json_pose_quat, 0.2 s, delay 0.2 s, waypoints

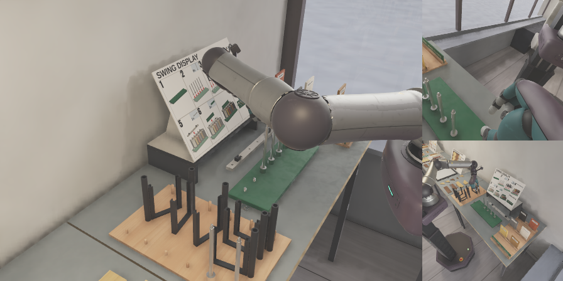R 447 -200 250, -1 -37 -93, -100 -2 2, 11, tips 15 29 124, 16 66 125, 6 44 74, -10 41 66, -22 39 59. Base. Camera 393 773 773, 17 -83 -53, -98 -21 1
{"arm": {"position": [0.447, -0.200, 0.250], "rotation": [0.137, 0.703, -0.686, 0.129], "gripper": 0.011, "thumb": [0.015, 0.029, 0.124], "index": [0.016, 0.066, 0.125], "middle": [0.006, 0.044, 0.074], "ring": [-0.010, 0.041, 0.066], "little": [-0.022, 0.039, 0.059]}, "base": [0.000, 0.000, 0.000]}

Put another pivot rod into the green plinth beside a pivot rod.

{"arm": {"position": [0.448, -0.177, 0.253], "rotation": [0.132, 0.776, -0.606, 0.113], "gripper": 0.010, "thumb": [0.015, 0.027, 0.124], "index": [0.015, 0.067, 0.125], "middle": [0.006, 0.044, 0.075], "ring": [-0.010, 0.041, 0.067], "little": [-0.021, 0.039, 0.059]}, "base": [0.000, 0.000, 0.001]}
